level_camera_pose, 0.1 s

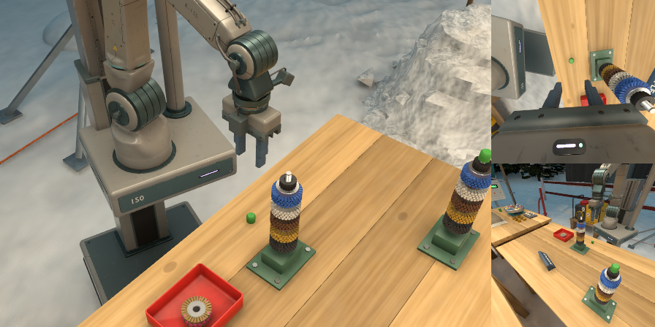R 12 656 764, 0 100 0, 72 0 -69, 44. Camera 869, 0 67 75, 100 0 0
R503664441500600500572500431044

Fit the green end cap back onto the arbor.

R502679444500600501585501447044
